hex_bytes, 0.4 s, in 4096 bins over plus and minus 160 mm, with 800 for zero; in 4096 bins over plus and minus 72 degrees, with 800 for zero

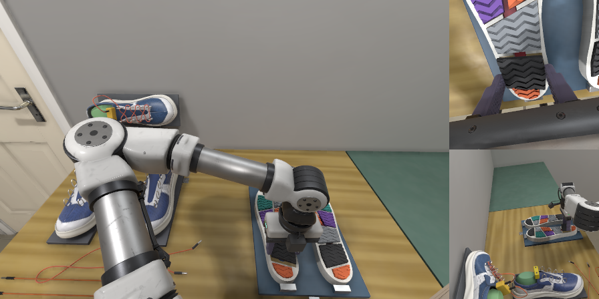R 145 500 237, 0 100 0, 100 0 0, 58. Base. Camera 1367, 0 62 78, 100 0 0

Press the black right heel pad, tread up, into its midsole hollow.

7EE80881B8018067E88C7800800800
